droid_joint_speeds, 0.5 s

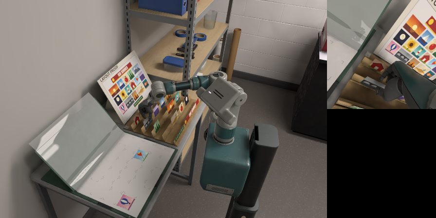R joints 85 86 -89 114 68 -70 49, 461 -390 55, -19 4 -98, 93 -31 -19, 9, tips 15 29 124, 15 64 125, 7 43 74, -10 40 66, -22 39 59. Torso joints 659. Base. Camera 117 784 1084, 16 -77 -62, -97 -23 3

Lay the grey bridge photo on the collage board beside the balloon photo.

[0.00, 0.00, 0.00, 0.00, 0.00, 0.01, 0.00, 0.97, 0.000, 0.008, 0.000, 0.002, -0.008, 0.000, 0.000, 0.000, 0.000, 0.000, 0.000, 0.000, 0.000, 0.000, 0.000, 0.000, 0.000, 0.000, 0.000]
